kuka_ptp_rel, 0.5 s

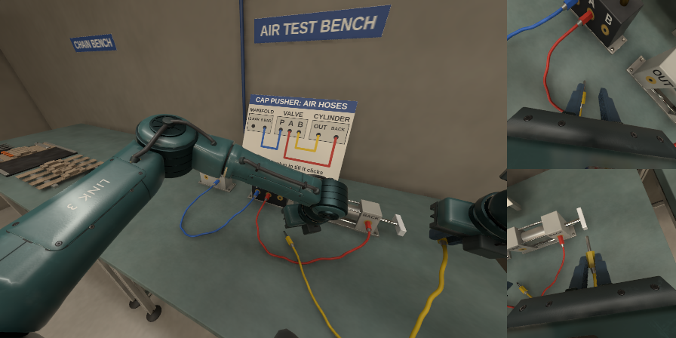R joints 118 80 -107 135 -108 87 -105, 402 -337 170, 47 -18 -87, -36 -93 1, 14. L joints 103 -3 -110 90 75 -82 116, 477 -51 75, 46 18 -87, 35 -94 -1, 28. Torso joints 371. Base. Camera 118 14 471, 84 14 -52, 16 -99 0

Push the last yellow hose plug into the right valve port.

R: PTP_REL {A1 -0.11, A2 0.01, A3 -0.09, A4 0.03, A5 -0.16, A6 -0.10, A7 0.07}
R: GRIP(0.4)
L: PTP_REL {A1 -4.39, A2 -1.83, A3 -4.95, A4 2.11, A5 -4.29, A6 1.59, A7 8.76}
SET_torso({t1 0.9})
